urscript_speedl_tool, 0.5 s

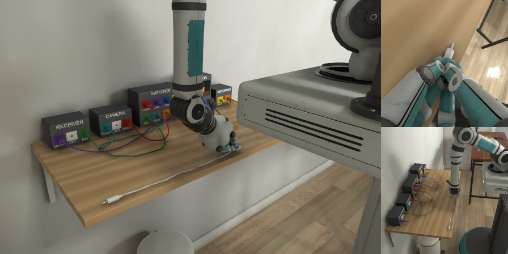R 132 392 811, 54 66 52, 51 23 -83, 5, tips 0 -10 151, 7 -3 151, 10 6 152, 0 9 151, -5 0 149. Base. Camera 1336, 0 38 93, 100 -1 0

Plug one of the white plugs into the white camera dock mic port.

speedl(in_tool([0.036, -0.012, -0.032, 0.00, 0.00, 0.00]), a=5)
rq_move(255)
set_thumb([0.000, -0.030, 0.015])
set_index([0.037, -0.011, 0.022])
set_middle([0.023, 0.030, 0.022])
set_ring([-0.019, 0.028, 0.019])
set_little([-0.037, -0.012, 0.021])
set_base([0.000, 0.000, 0.000])
